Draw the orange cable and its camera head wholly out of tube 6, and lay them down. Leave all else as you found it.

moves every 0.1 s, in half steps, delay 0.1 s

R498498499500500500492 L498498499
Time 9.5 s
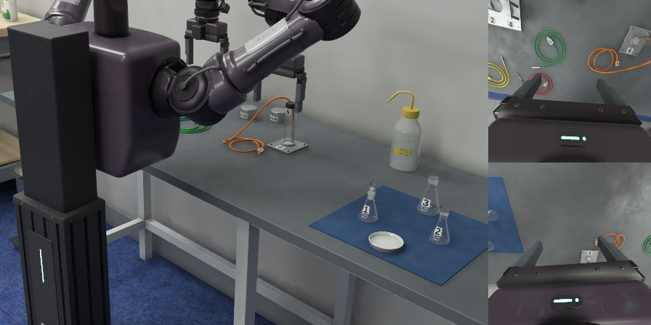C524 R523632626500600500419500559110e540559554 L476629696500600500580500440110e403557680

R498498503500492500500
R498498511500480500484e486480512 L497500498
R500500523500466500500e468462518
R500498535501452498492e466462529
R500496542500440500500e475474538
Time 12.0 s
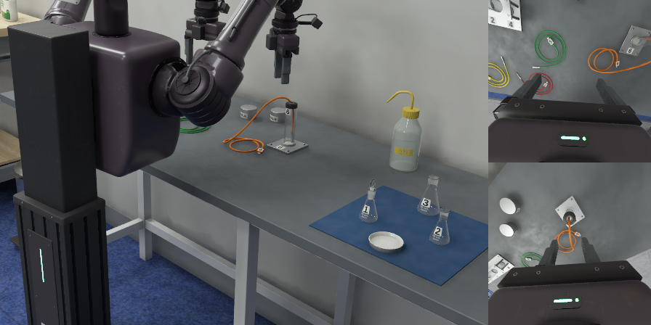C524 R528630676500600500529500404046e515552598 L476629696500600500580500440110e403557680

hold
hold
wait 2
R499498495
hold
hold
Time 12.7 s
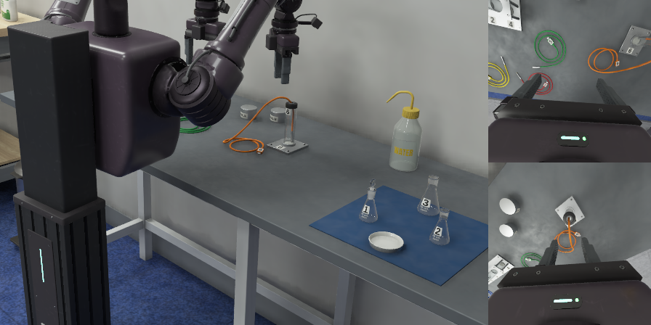C524 R528630676500600500529500404046e515552598 L476629696500600500580500440110e403557680

R498502496500500500495
R498512496
R496524495500500500487
R493538496
R493546496500500500492e529532510
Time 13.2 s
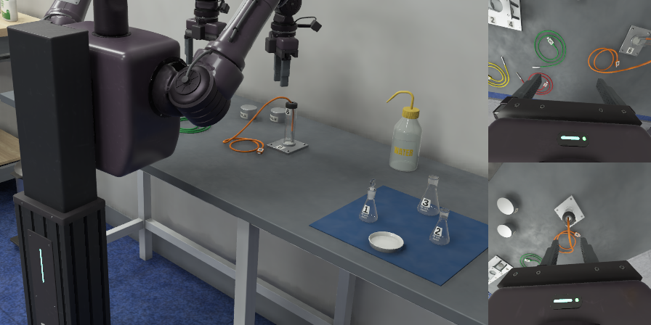C524 R527633676500600500529500404035e516553598 L476629696500600500580500440110e403557680

R494548494
R496542495500498500473
R496528495
R496516495502500501500
hold
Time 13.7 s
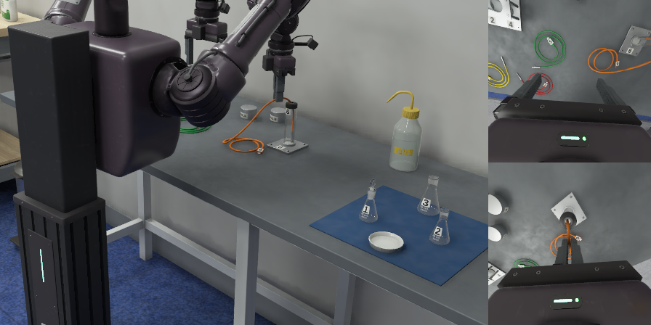C524 R526645675500600500530500404004e523559599 L476629696500600500580500440110e403557680

hold
hold
R498484499
R497466498
R493448496
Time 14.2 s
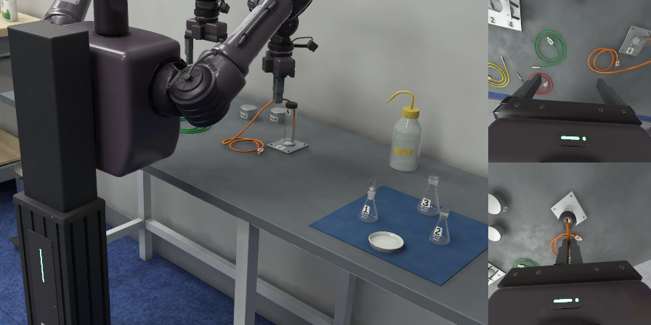C524 R526644675500600500529500404004e522558598 L476629696500600500580500440110e403557680

R494438494
R494434494
R493434496
R493434496
R495434497498500499500
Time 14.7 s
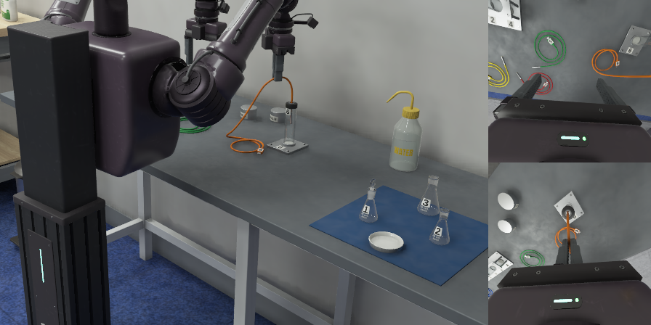C524 R525626675500600501529501404004e515551597 L476629696500600500580500440110e403557680

R496436495e447478510
R493442496e443478505
R494452494e455486505
R496468495e472494509
R499484497
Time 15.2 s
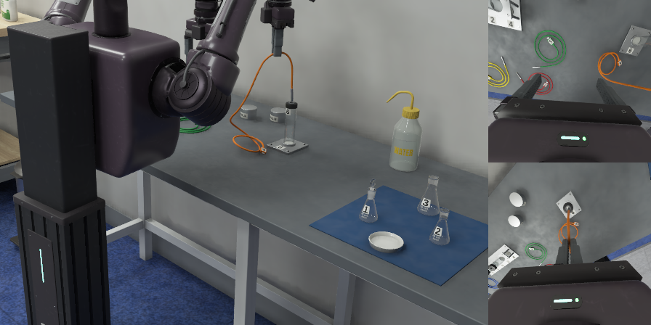C524 R523611674500600500529500404004e503545597 L476629696500600500580500440110e403557680

hold
hold
hold
hold
hold
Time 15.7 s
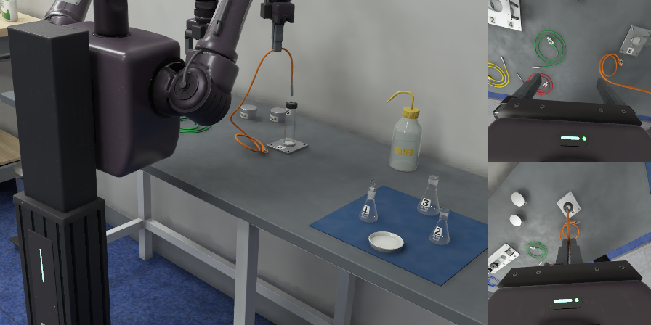C524 R523610674500600500529500404004e502545597 L476629696500600500580500440110e403557680

hold
hold
hold
R507500481500506500500
R515504463502512501500
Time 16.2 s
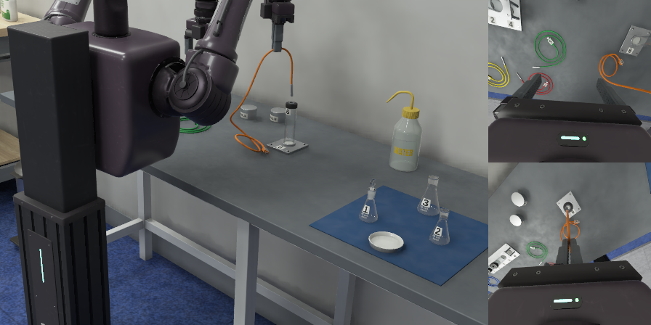C524 R523610674500600500529500404004e502545597 L476629696500600500580500440110e403557680

R524512444502520501500
R531524432500526500500
R530544434499530502500
R524564444499530502500
R519576457498528499500
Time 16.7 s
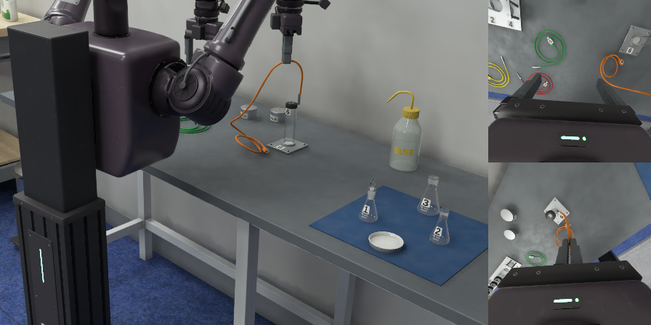C524 R531618659499600500506500400004e522547581 L476629696500600500580500440110e403557680

R512582468498526499500
R509584470500526500500e548536482
R508580467502526501500e542534481
R500570465500522500500
R492560463500516500500
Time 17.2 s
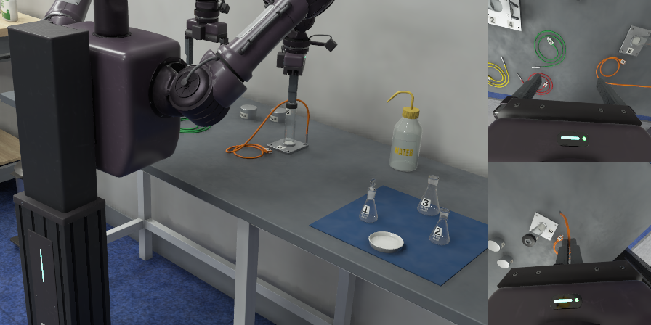C524 R534639651499600500483500401004e533554575 L476629696500600500580500440110e403557680

R483548462501510498500
R479542462500506500500
R475536460500504500500
R474536458500504500500
R474538458500504500500
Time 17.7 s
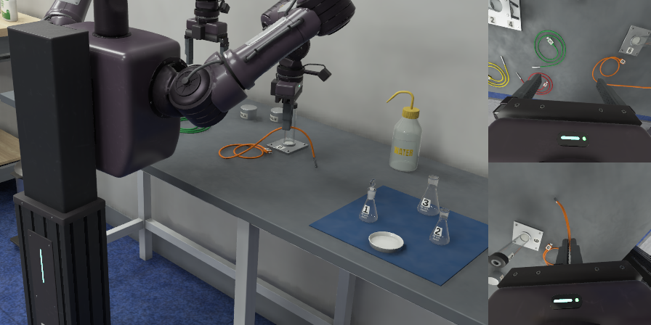C524 R530654639500600500473500404004e541562567 L476629696500600500580500440110e403557680

R473538460500504500500
R476540462500504500500e522534487
R479542464500504500500
R481546465
R482548468e518534497
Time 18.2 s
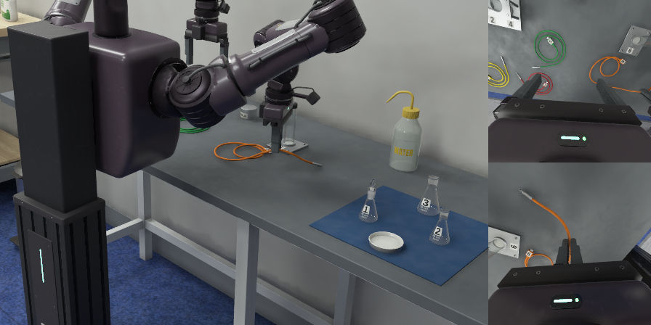C524 R523666629500600500469500405004e546570562 L476629696500600500580500440110e403557680

R485550470e522544499
R489548475
R491538480
R493524489
R494510494
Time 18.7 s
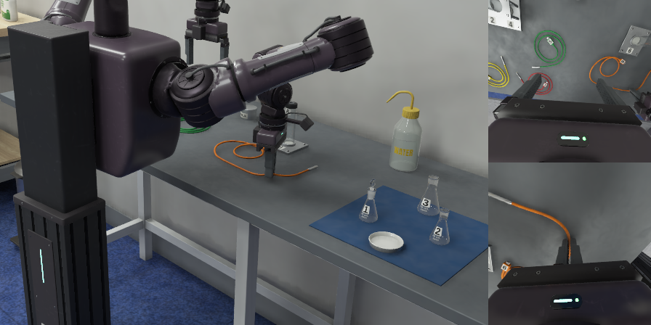C524 R521678622500600500469500405004e550578562 L476629696500600500580500440110e403557680

hold
hold
hold
R498498499500500500514
R498496499500500500518
R498494499
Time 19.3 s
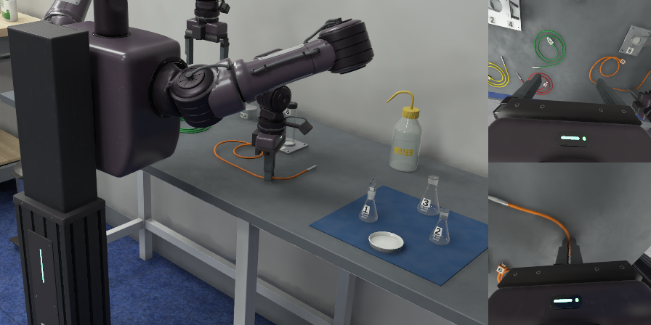C524 R520679622500600500469500405004e550578561 L476629696500600500580500440110e403557680

R498490499500500500540
R498480499
R498470499500500500534
R498454499
R498440499
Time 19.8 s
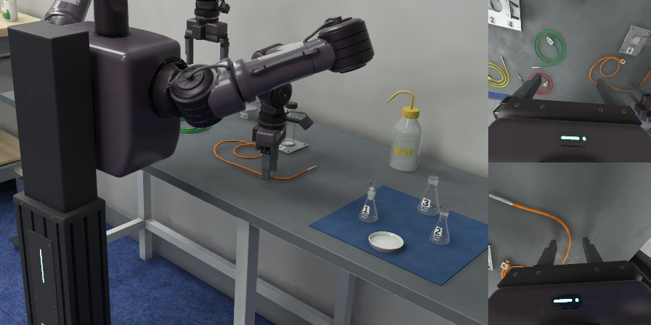C524 R520673622499600500469500405065e549576558 L476629696500600500580500440110e403557680

R498428499e486470485
R498422499
R496428500
R496440500e484470492
R498458499e481468496
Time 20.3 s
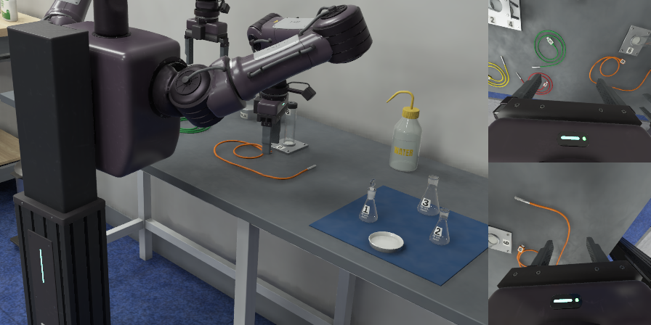C524 R520654622499600501469500405066e546568553 L476629696500600500580500440110e403557680

R498472499e485476498
hold
R500496500
hold
R498498499
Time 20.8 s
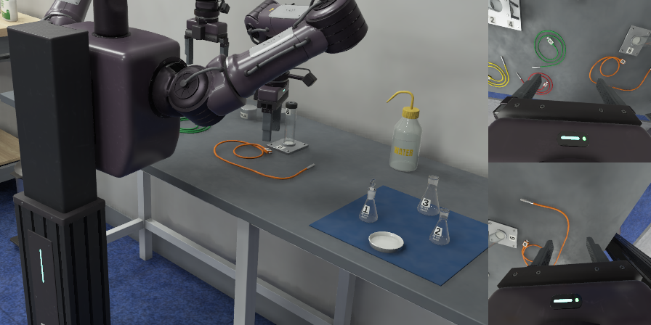C524 R521649622499600500469500405066e544565552 L476629696500600500580500440110e403557680

hold
hold
R496498500
R495498501
hold
hold
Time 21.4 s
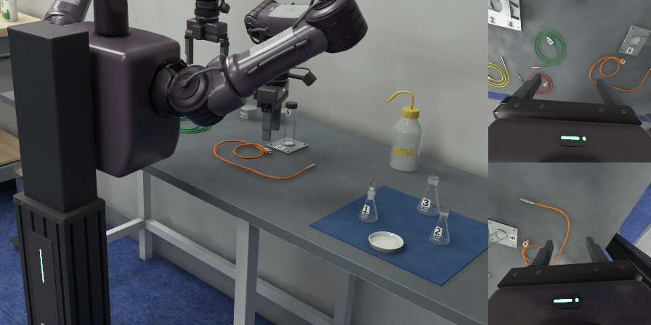C524 R520649622499600500469500405066e544565552 L476629696500600500580500440110e403557680

hold
hold
hold
hold
hold
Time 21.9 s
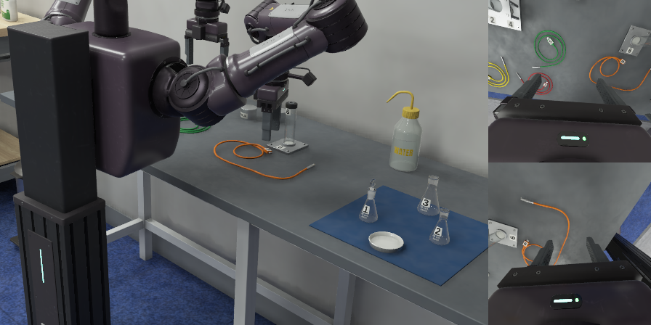C524 R520649622499600500469500405066e544565552 L476629696500600500580500440110e403557680

hold
hold
hold
hold
hold
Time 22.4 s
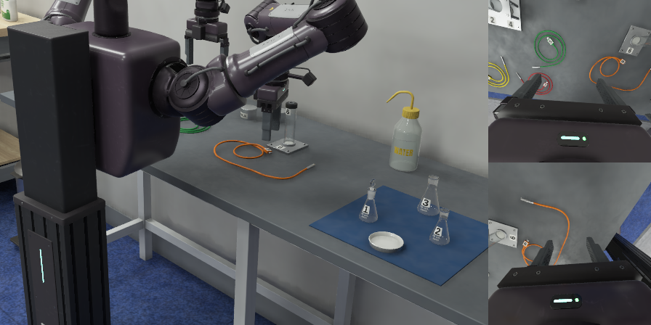C524 R520649622499600500469500405066e544565552 L476629696500600500580500440110e403557680

done
